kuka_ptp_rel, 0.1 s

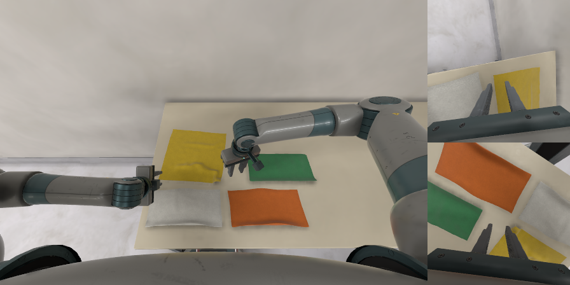R joints 70 30 -102 119 63 -79 73, 448 -89 891, 1 1 -100, -35 94 1, 37. L joints 45 53 -99 137 6 -83 4, 427 232 866, 53 -1 -85, 85 -1 53, 37. Torso joints 846. Base. Head 0 55. Camera 127 1 1560, 57 0 -82, 0 -100 0

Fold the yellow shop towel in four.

R: PTP_REL {A1 0.32, A2 -0.15, A3 -0.12, A4 -0.19, A5 0.37, A6 -0.11, A7 -1.28}
L: PTP_REL {A1 1.20, A2 0.17, A3 0.59, A4 0.02, A5 2.96, A6 0.22, A7 -0.98}
L: GRIP(39.7)
